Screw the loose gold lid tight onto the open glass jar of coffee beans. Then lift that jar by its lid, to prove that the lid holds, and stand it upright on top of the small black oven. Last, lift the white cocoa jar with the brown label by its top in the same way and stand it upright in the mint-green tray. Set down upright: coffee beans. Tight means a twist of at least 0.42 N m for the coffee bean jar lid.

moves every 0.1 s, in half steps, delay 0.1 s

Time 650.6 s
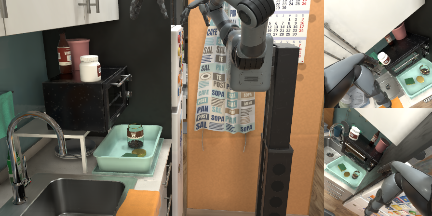C516 R539516654501600500401501512096t517487622i529606624m506607625r482607621e573498737 L489503570501600500599499488096t517513622i529394623m506393625r482393621e572498513

hold
R502500498498498498500
R501498494496498496500
R503496488489494493500
R504496479483490490500
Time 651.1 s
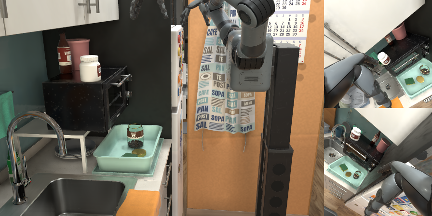C516 R539516653503600496401504510096t517487622i529606623m506607625r482607621e573499738 L489503570501600500599499488096t517513622i529394623m506393625r482393621e572498513

R503494473478488486500
R505490469474488487500
R506488467470488487500
R506486465471488489500
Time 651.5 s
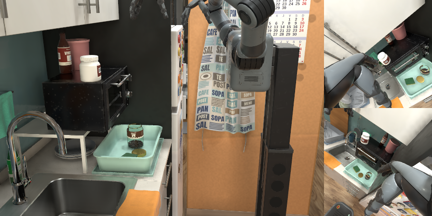C516 R541514646514597478401515499096t517487622i529606623m506607625r482607621e573501739 L488503570501600500599499488096t517513622i529394623m506393625r482393621e572498513

R506488463471488489500
R505488457469488491500
R505490455467486492500
R505494451469486489500
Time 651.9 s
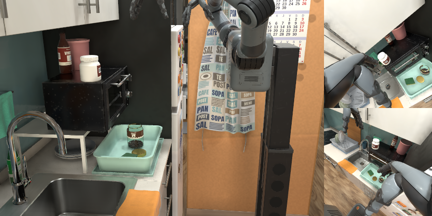C516 R542511636524588459403520485096t517487622i529606623m506607625r482607621e573503740 L489503570501600500599499488096t517513622i529394623m506393625r482393621e572498513

R505500451470486487500
R504508449470484485500e488512501
R502520449472482485500
R501528452474480483500
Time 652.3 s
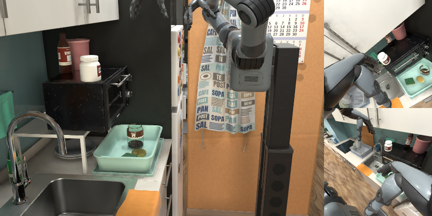C516 R544512624539574445408525469096t517487622i529606623m506607625r482607621e569506740 L489503570501600500599499488096t517513622i529394623m506393625r482393621e572498514

R499536456476478481500
R495542460477478478500 L500500500
R494546462477480478500
R494552464477482478500
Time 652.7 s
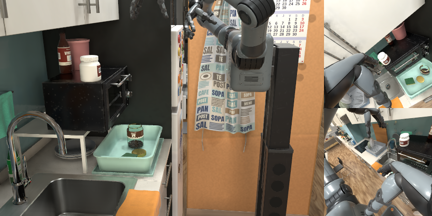C516 R544519616556559442418531452096t517487622i529606623m506607625r482607621e562511740 L489503570501600500599499488096t517513622i529394623m506393625r482393621e572498513

R496554468478482480500
R497554472476484483500
R495558474474488481500e472560497
R493566475474490481500e473568497
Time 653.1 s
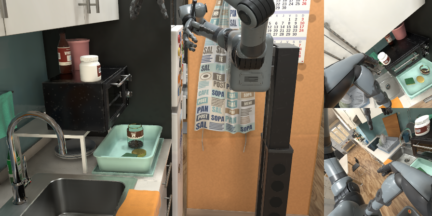C516 R544531608573536442432532435096t517487622i529606623m506607625r482607621e551526738 L489503570501600500599499488096t517513622i529394623m506393625r482393621e572498513

R493572475472492483500e475574493 L500504500502500500500
R495576474470496483500 L498514500504500500500
R495580474468502484500 L496532502508502501500
R497586476468506485500 L494554505514502502500
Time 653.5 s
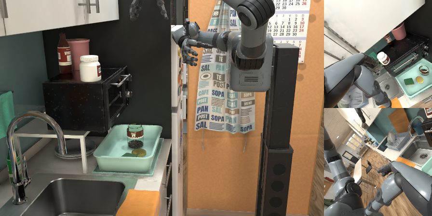C516 R543547603578512439438524426096t517487622i529606623m506607625r482607621e547545736 L488507571500600503599500488096t517513622i529394623m506393625r482393621e572501511

R500590480471512489500 L492576503520502502500
R502594480473518491500 L490590503524504501500
R504596483475524493500 L489600505526504501500
R503598488479528494500 L487606508528502503500
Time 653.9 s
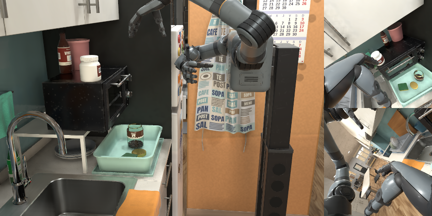C516 R543566598570492429430513430096t517487622i529606623m506607625r482607621e553568735 L486526572499598520599504486096t517513622i529394623m506393625r482393621e571518502

R501598494488532497500 L489606507528502503500e511602471
R500596500494534499500 L491606509528504503500e522600477
R497590506498534500500 L489608509528504503500e528588485
R491584511502532502500 L489610507530504503500
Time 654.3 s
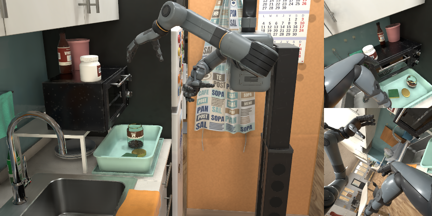C516 R542586597550486415415510448096t517487622i529606623m506607625r482607621e566582734 L483549575498591541598509485096t517513622i529394623m506393625r482393621e575539497

R484578516506532501500 L487610510528502501500
R476576521508534501500e519502508 L487608514526502501500
R471570527510534503500e521504506 L488602521522498500500
R471564529510534503500e523508503 L489596529518494498500
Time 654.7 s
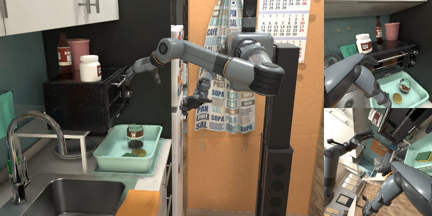C516 R536603601528492404405510472096t517487622i529606623m506607625r482607621e573584735 L480572579498581559598512486096t517513622i529394623m506393625r482393621e580551497

R475558531510534501500 L490590539513490494500
R479556531508534501500 L491590549511488493500
R482556532508534503500 L492592553509486491500
R487554532508534503500 L492592555509484491500
